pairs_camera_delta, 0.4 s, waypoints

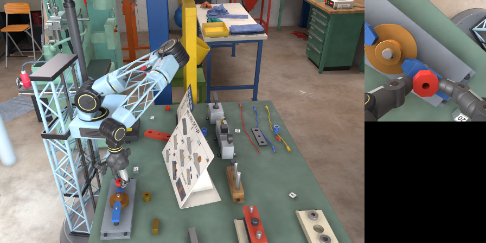R -280 264 1490, -1 83 56, -61 -45 65, 33, tips 0 -29 175, 30 97 176, 0 28 178, -30 95 176. Base. Camera 1103, -2 -85 -53

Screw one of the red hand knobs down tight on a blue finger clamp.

position x=-2 y=+0 z=+0 rotation rx=+1.4 ry=+36.8 rz=+23.0 grip=-15 thumb thumb_x=+0 thumb_y=+10 thumb_z=-3 index index_x=+0 index_y=+0 index_z=+0 middle middle_x=+0 middle_y=-16 middle_z=-5 ring ring_x=+0 ring_y=+0 ring_z=+0 | base forward=+0 left=+0 turn_left=+0.0
